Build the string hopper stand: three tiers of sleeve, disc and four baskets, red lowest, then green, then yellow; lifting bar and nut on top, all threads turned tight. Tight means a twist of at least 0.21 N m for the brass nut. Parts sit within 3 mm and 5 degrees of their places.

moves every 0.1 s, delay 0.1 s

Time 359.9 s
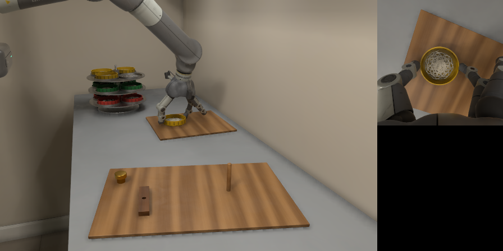C519 R486601560480594528581500559093t500440676i530624657m500556678r470625657e435479492

Rt500502500i500494505m500495500r500496503
R500499500t500503500i500493506m500493500r500494505
R500494500t500504500i500492506r500494505
R499487501i500492506m500494500r500492506
R495480505500499500500i500492506r500493506
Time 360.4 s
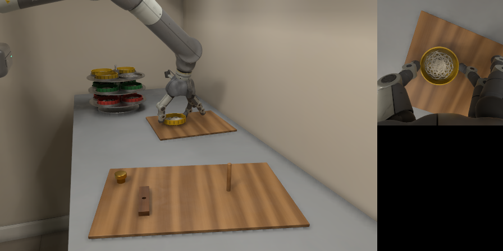C519 R486599560480594528581500559091t500440676i530617663m500554678r470619662e435478492

R491475511500497500500i500493505r500494504e496484501
R485470519500495500500
R480466524499493500500
R477464528499491500500i500498501r500497502
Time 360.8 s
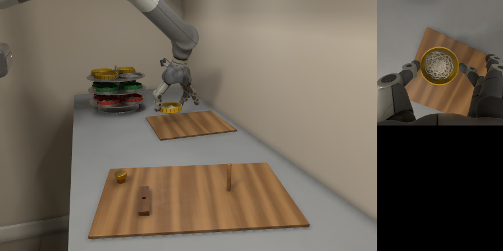C519 R481587566479594527578500563091t500440676i530609669m500554678r470611667e433471492

R476465529500490500500
R476466528500491501500
R476466528500490501500
R474467529500490501500
